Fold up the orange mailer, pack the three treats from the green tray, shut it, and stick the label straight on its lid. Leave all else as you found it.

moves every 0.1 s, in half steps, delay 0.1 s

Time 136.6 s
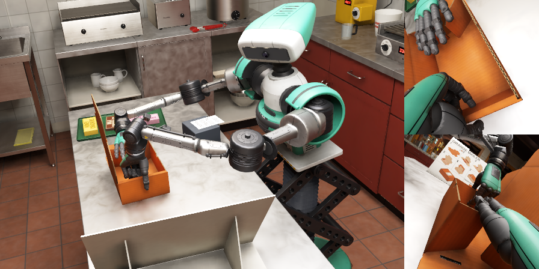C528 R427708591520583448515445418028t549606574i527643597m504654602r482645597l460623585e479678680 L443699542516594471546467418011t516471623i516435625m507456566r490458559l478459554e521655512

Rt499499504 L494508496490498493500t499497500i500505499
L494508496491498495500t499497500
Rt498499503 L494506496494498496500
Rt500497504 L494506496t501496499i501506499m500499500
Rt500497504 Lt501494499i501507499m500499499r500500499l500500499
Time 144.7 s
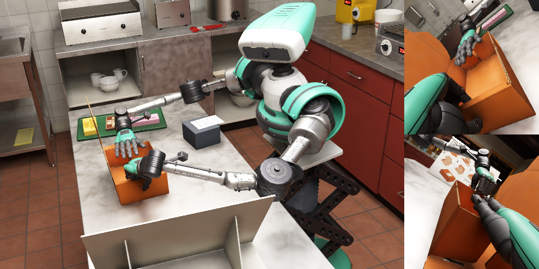C528 R428706592522583449514446417030t555604575i527643597m504654602r482645597l460623585e479678681 L442697541483596523548529417003t515469624i517446623m507454560r490457556l478458551e539671498

Rt501500500
Rt500501500l500500499 Lt501486496i501505498
Rl500500499 L501546502t503477492i503514494m500501504r500500501l500500501
Rt500499500l500500501 L501536502t503469487i504521489
Rt500499500l500500501 L499528503t504469487i504521489r500500499
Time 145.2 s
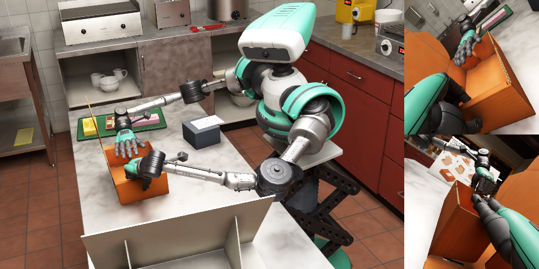C528 R427707592522583449514446417029t555604574i527643597m504654602r482645597l460623584e479678681 L442697541483596523548528417003t515468624i517446623m507454560r490457556l478458551e539671498

L499520503t504469486i503522488m499501503r500500499l500500499
Rt500500501 L499516503
L499512503
L499510503
hold
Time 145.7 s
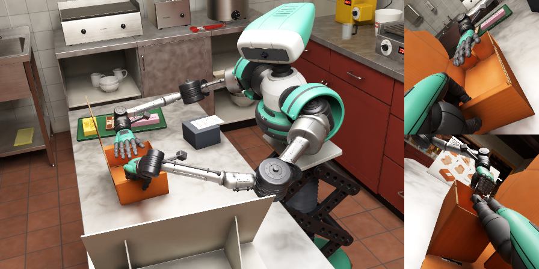C528 R427707592522583449514446417030t555604574i527643597m504654602r482645597l460623585e479678681 L442697541486596523548527417001t514467624i517447623m506454560r490457556l478458551e539671498

hold
Rt500499500 L499512503t504471487i504521489
L499518503t504472488i504520490
L499524503
Rt503499500 L499528503t504473489i504519491
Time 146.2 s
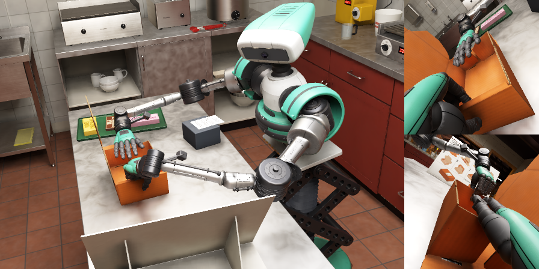C528 R427706592521583449514446417030t554604574i527643597m504654602r482645597l460623585e479678681 L442697541485596523548527417001t514467624i517447623m506455560r490457556l478458551e539671498

Rt505499500 L499534503
L499540503
Rt501500500l501500499 L501544502t504473489i504518491
Rt496501500 L501546502
L499548503
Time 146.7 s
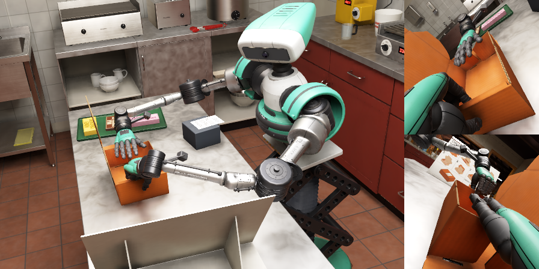C528 R427707592522583449514446417030t558603574i527643597m504654602r482645597l460623585e479678681 L442697541484596523548528417001t515467624i517447623m506454560r490457556l478458551e539671498

Rt497501500 L499550503
Rt498501500l499501499
Rt499500500l499500501
Rt498500500l499499501
Rt499500500l500499501
Rt498501500l500499501
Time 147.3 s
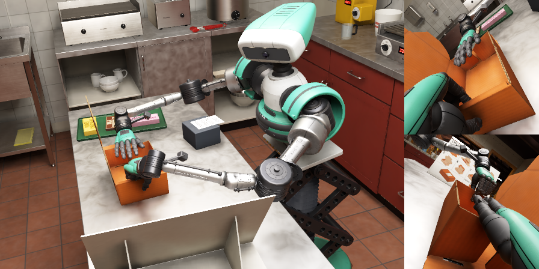C528 R427706592522583449514446417029t551605574i527643597m504654602r482645597l460623585e479678681 L442697541484596523548528417001t515467624i517447623m506454560r490457556l478458551e539671498

Lt502479493i502513495
Rt498501500 Lt502484495i502508497
Rt499500500l500499501 L501552502t502486496i501506498
Rl500500501 Lt502488497i501504499
Lt501490497i500502499
Rt500500501 Lt501491497i500501499
Lt501492498
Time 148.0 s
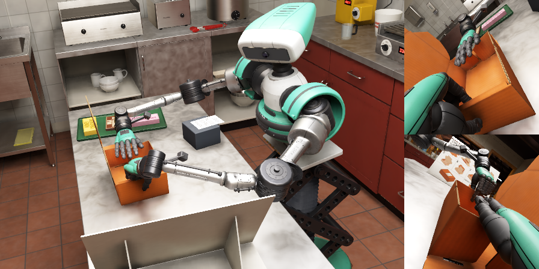C528 R427706592521583449514446417028t549606574i527643597m504654602r482645597l460623586e479678681 L442697541484596523548528417003t515468624i517446624m506454560r490457556l478458551e539671498

Rl500500499 Li500501500
Rt501499500l501497503 Lt501493498m500501504l501500501
Rl500500499 Li499500500r500500501
Rt502499500l500502497 Lm500501505
Rt503499500l499504494 Lt501493499l501500501
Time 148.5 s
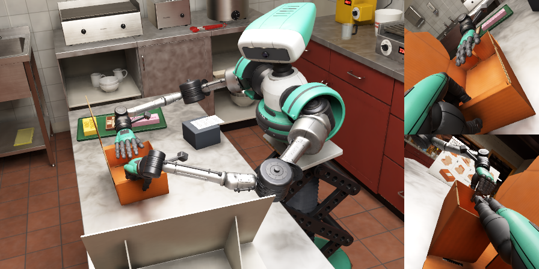C528 R427706592521583449514446417028t550605574i527643597m504654602r482645597l461619590e479678681 L442697541483596523548529417004t515468624i516445624m506454560r490457557l478458551e539671498

Rl499504494 Lr500501501
Rt501499500 L499546503t501492498i500502499
Rl500503495 L499538503t501491498i500503499m500501504
Rt500500501l500502495 L499528503m500501503r500499499l500500499
Rt501500500 L499520503
Rt499500500l500499499 L499516503r500499498
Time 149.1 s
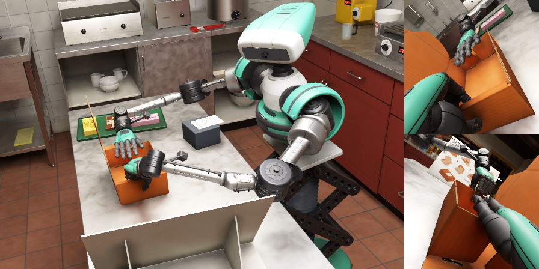C528 R427707592522583449514446417029t552605575i527643597m504654602r482645597l461623585e479678681 L442697541485596523548528417003t515467624i516445624m506454561r490458557l478459552e539671498

Rl499500497 L499512503
Rt499500500 L499508503m500500502
Rl499501498
Rt501500500l500501500 L499506503
hold
Rl500500501 Lt502491498i501505499
Rl500500501
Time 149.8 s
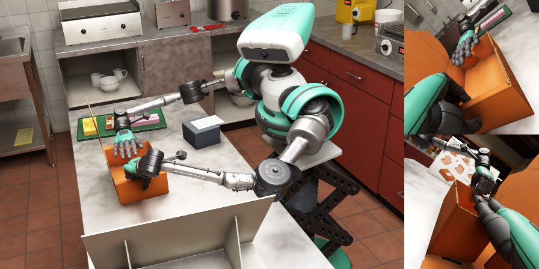C528 R427707592522583449514446417029t551605574i527643597m504654602r482645597l460624582e479678681 L442697541486596523548527417002t514467624i516444624m507455561r490457556l478459551e539671498

Rt499500500l500500502
L499510503i500504499
Rl500499502 L499516503t501492498i500503499
L499520503t501493498m500500502r500500501
Rt501500501l500498502 L499526503m500501503l500500501
L499532503
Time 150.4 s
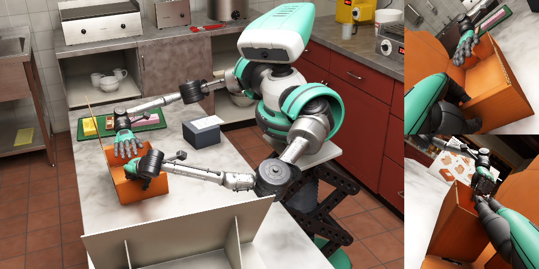C528 R427707592522583449514446417028t550605574i527643597m504654602r482645597l460623584e479678681 L442697541486596523548527417002t514467625i516445625m507455561r490457556l478459551e538671498

Rl500499502 L499538503i500502499m500501504r500501501
Rt499500500l501499502 L499542503t501493498
Rt500499500l501500501 L501546502l501501501
L501548502r500500501
Rl500499501 Lm500501505
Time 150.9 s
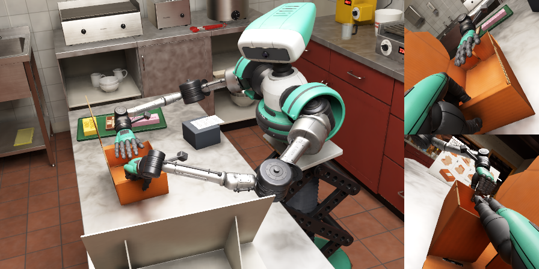C528 R427707592522583449514446417028t551605575i527643597m504654602r482645597l460622586e479678681 L442697541484596524548528417003t514467624i516445624m507455561r490458558l478459552e539672498

Rt501500500l500497503 L499550503
Rt502500500l499500499
Rt501500500l499502497
Rt499500500l500502498
Rt499500500l500502498
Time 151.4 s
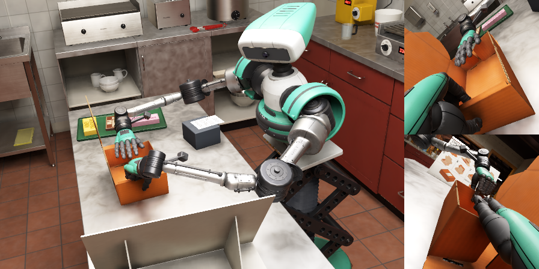C528 R427706592522583449514446417029t552605574i527643597m504654602r482645597l460622586e479678681 L442697541483596524548529417003t515467624i516445624m507455561r490458559l479460553e539672498

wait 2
Rt501500500 L499546503t501491498i500504499
L499536503i501504499m500501503r500499499l500499499
L499526503r500499498
L499520503m500501502
L499514503t501491497l500500499
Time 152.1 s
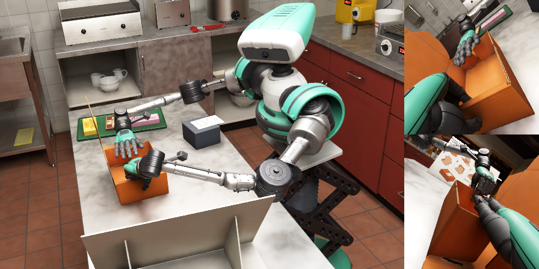C528 R427707592522583449514446417028t551605574i527643597m504654602r482645597l460624584e479678681 L442697541485596523548528417002t514467625i517445624m507455562r490457557l478459552e539672499

L499510503
L499508503m500500501r499500499
L499506503
Li500505498
Rl500499500
L499506503
Rl500499500
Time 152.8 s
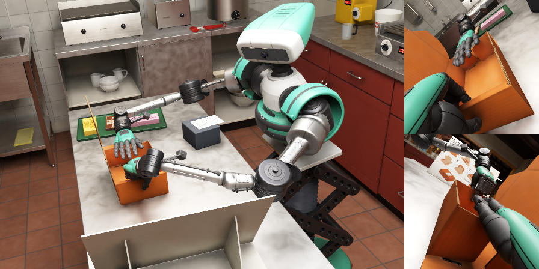C528 R427707592521583449514446417028t551605574i527643597m504654602r482645597l460623584e479678681 L442696541486596523548527417002t514467624i516445624m507455562r489457556l478459551e538671499

hold
Rl500501499 L499508503t502487496i501508497
L499514503t502483494i502512495
L501520502
L501524502t503482494i502512495
L500530500
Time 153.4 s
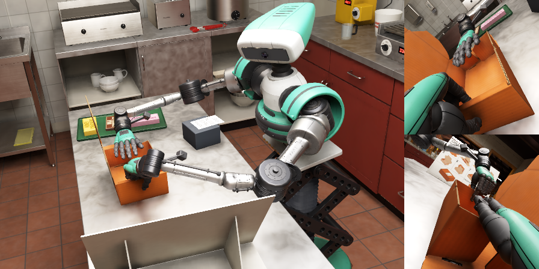C528 R427707592521583449514446417028t551605574i527643597m504654602r482645597l460624583e479678681 L442697541485596523548527417001t514466624i516446624m507454561r489457556l478459551e538671499

Rl500500501 L500536500
L501540502l500499500
Rl500499502 L501544502
Rl500497503 L500546500
Rl500498502 L500548500
Rl500498502
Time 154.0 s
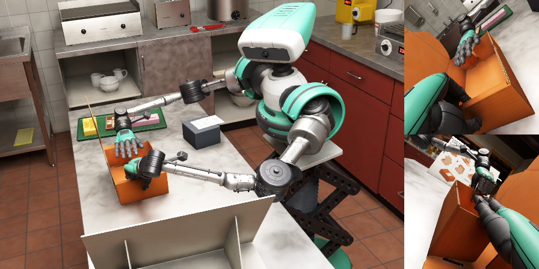C528 R427707592522583449514446417028t551605574i527643597m504654602r482645597l460622586e479678681 L442697541484596523548528417002t514466624i516446624m507454561r489457556l478458551e539672499

hold
Rl500500501
Rl500501499
hold
L501550502
hold
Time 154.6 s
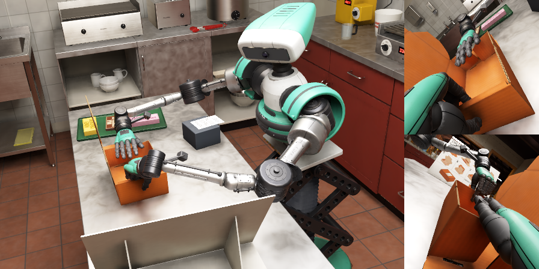C528 R427706592522583449514446417028t551605574i527643597m504654602r482645597l461620588e479678681 L442697541484596523548528417002t514466624i516446624m507454561r489457556l478458551e539672499

hold
Rl499503496 L499542503t502486496i502508497
L498532505t502489497i501506498
R497508499501500497500l499503495 L496520506t502490498i501505499
R497508499502500495500l500503495 L495510509t501491498i500504499
R498510501503500492500l500503495 L495508509i500503499
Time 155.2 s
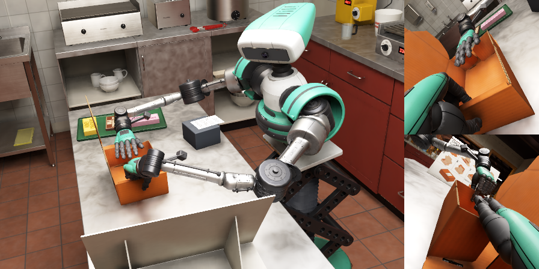C528 R427707592522583449514446417028t551605574i527643597m504654602r482645597l460621588e479678681 L442697541485596523548527417002t514467624i517446624m507454561r489457556l478458551e538672499

R501510502502500490500l500503495 L496508506t501492498
R503510501503500492500l499503495 Li500503499m499500502r500500501l501501501
Rl499503494 Lm499501503
Rl499503494 Li500502499
Rl499503493 Lt501493498r500500501
